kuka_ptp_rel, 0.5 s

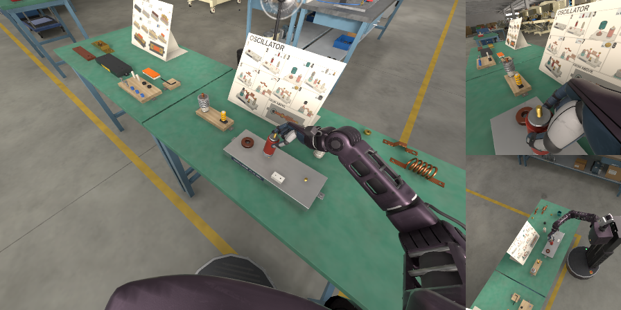R joints 42 43 -46 102 72 -46 45, 525 -48 963, -13 73 -67, 99 17 0, 22, tips 12 15 104, 12 62 105, 5 38 53, -9 36 47, -18 35 42. Torso joints 687. Base. Head 11 54. Camera 124 11 1399, 58 11 -81, 19 -98 0

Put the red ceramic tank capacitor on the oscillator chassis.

PTP_REL {A1 0.33, A2 -0.06, A3 -0.74, A4 0.81, A5 -2.93, A6 -0.87, A7 1.06}
GRIP(7.2)
